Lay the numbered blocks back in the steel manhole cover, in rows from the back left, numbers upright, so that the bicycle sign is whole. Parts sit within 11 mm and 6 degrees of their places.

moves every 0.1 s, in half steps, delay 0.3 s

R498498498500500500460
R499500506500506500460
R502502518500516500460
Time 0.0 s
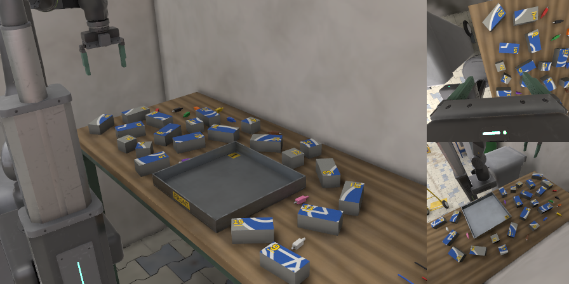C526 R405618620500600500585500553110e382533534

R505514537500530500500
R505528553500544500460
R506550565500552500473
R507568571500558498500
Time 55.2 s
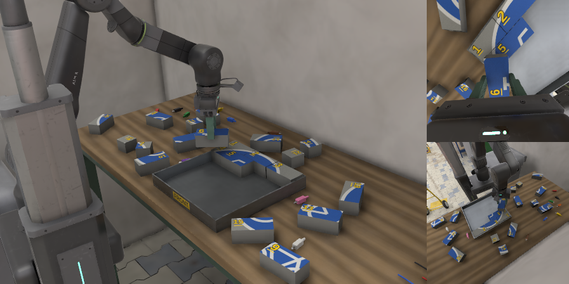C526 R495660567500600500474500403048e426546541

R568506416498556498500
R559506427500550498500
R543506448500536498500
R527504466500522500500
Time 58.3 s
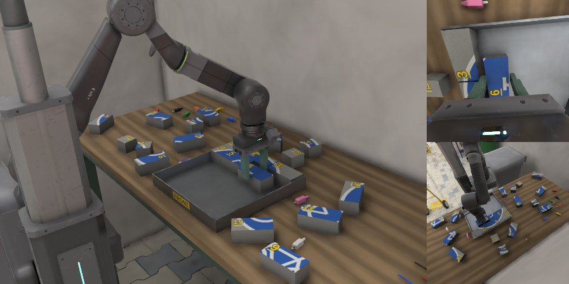C526 R519677540500600501421501439053e448558533

R502488504516500479500
R509494511509500487500
R517498516
R513500513
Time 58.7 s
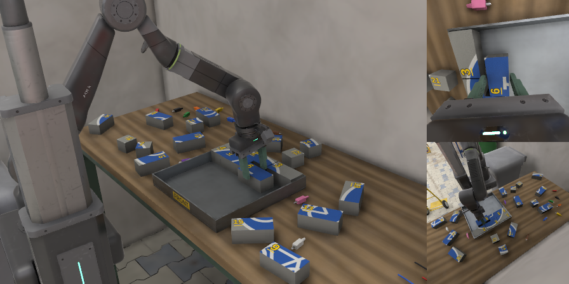C526 R519675540515598511422518440053e442553530

R504500504
hold
hold
R496482500
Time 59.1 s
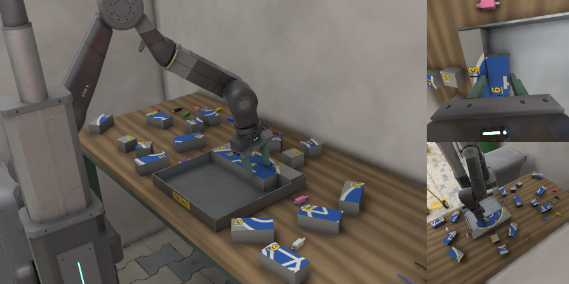C526 R522675542518597514423522441054e443554530

R492466499500500500507
R479460508495496506500
R462466519493490509500
R439472534491484511500
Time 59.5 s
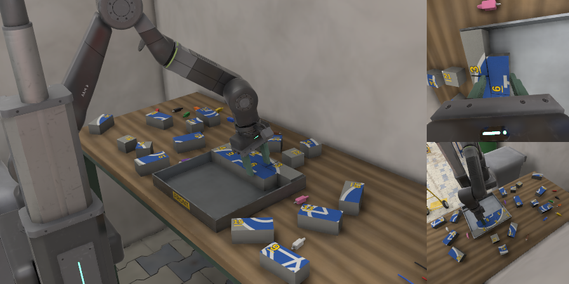C526 R521671542518597514423523441053e441552529

R417478544489478511500
R405486553489474511500
R400492557489472511500
R398496557489472509500
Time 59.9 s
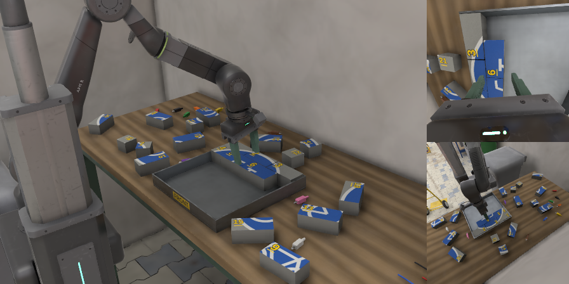C526 R509665548509599509429512431061e433547532

R398500559489472509500
R400500559493472505500
R400500559498472502500
R400498559500472502500
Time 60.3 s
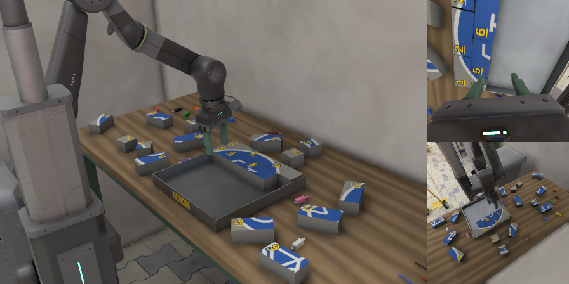C526 R487664561501600501445501417061e422543538

R402498561502472502500
R402500561502472500500
R402500559500472500500
R402504559500472500500
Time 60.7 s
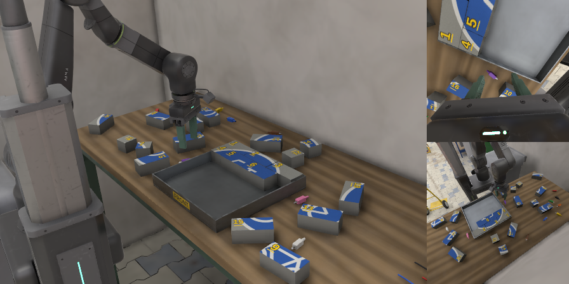C526 R466664574500600500464500407061e410540541

R404506559502472502500
R411508554502474502500
R423510547502478500500
R442508537502484500500
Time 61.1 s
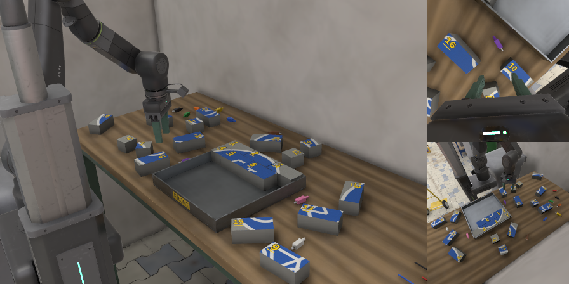C526 R444665587500600500485500401061e399538544

R462506523500490502500
R483504510
hold
R498498500502500500500
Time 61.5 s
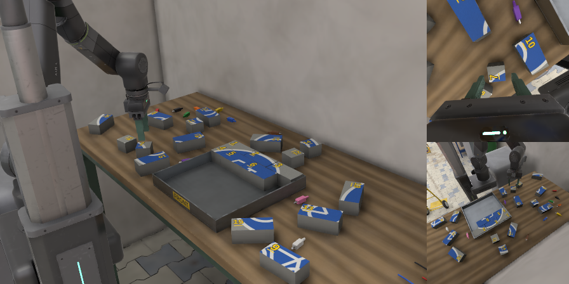C526 R431667595500600500498500400061e394538547

hold
R498502498
R500520498
R502540498500498500500
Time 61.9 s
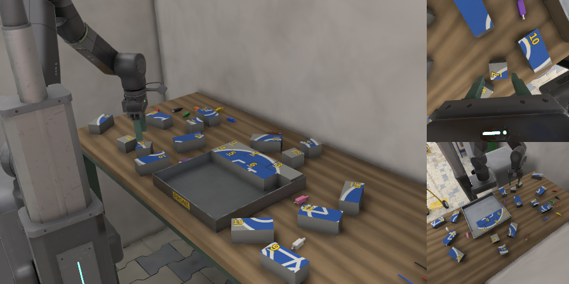C526 R431667596500600500498500400061e394538548

R500546498
R498540498500500500460
R498526498500500500460
R500512500500500500460
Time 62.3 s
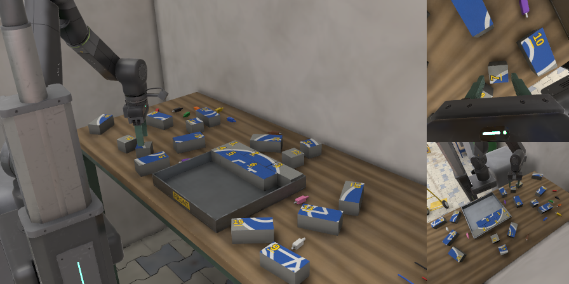C526 R431676596500600500499500400061e397541553

hold
R498500500502500498460
R498500500502500498490
R498500500500500500490
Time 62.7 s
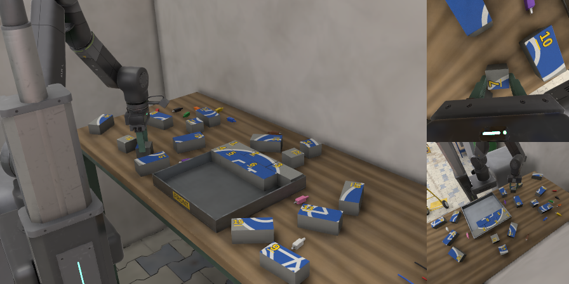C526 R431678596500600500499500400048e398543556

R500500500500500500490
hold
hold
hold
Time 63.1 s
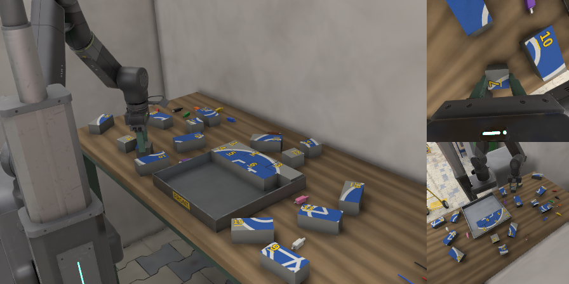C526 R431678596500600500499500400048e398543556

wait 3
R498482498
R498462498
R498444498
R502436498
R515446487500504500500
R530462475500510500500
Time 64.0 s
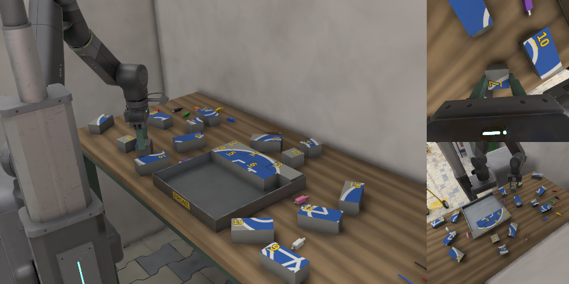C526 R431671596500600500499500400048e396540551

R554474459500516500500
R573478445500520500500
R587486434500522500500
R593492430498524500500
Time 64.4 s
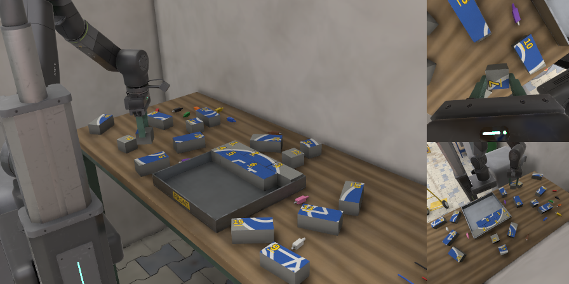C526 R436663592500600501494501400048e396537542

R595498429498526498500
R595500429498526498500
R595498429500526498500
R595498429500526498500
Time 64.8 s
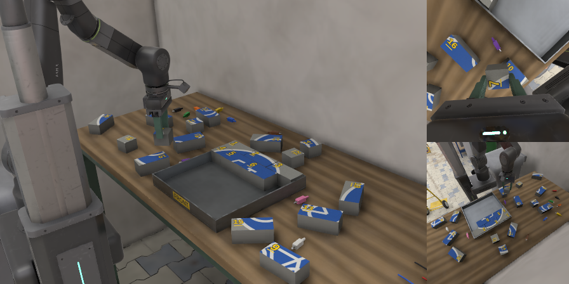C526 R456660578499600500477500403048e404537538

R595500429498526500500
R595498431498524500500
R595498431500524498500
R595500429500526498500
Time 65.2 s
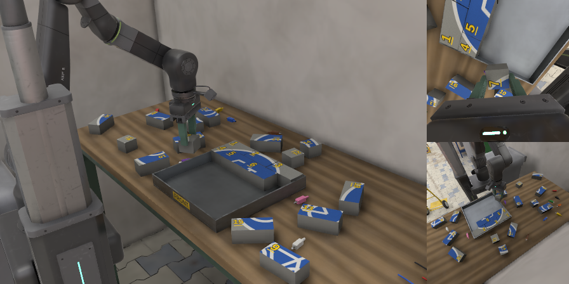C526 R480661561500600500456500410048e415540536

R595500429498526500500
R597500431498526500500
R595502433500526498500
R593506432500526498500
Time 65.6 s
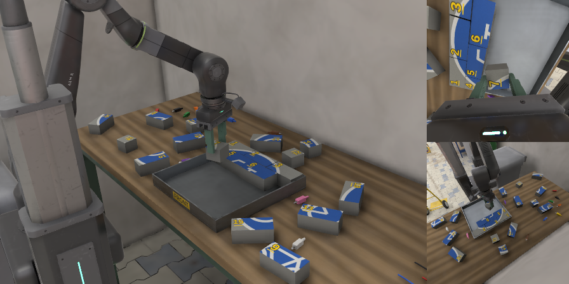C526 R498661547500600501441500419048e429545532

R584508438500522498500
R573508445498520498500
R554506461498516500500
R534504475500510500500
